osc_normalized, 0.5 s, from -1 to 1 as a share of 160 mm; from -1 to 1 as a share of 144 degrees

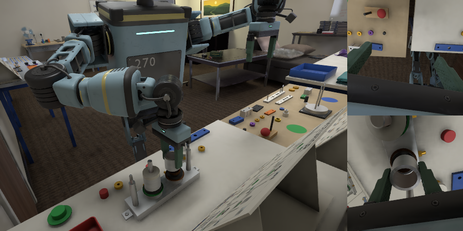R 498 -164 92, 0 0 -100, -98 -17 0, 45. L 395 299 313, 0 0 -100, 0 -100 0, 110. Base. Camera 900 -380 462, -78 44 -45, 51 86 -4

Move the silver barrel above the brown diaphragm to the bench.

[-0.403, -0.418, -0.103, 0.000, 0.000, 0.000, 0.36, 0.000, 0.000, 0.000, 0.000, 0.000, 0.000, -1.00, 0.000, 0.000, 0.000]
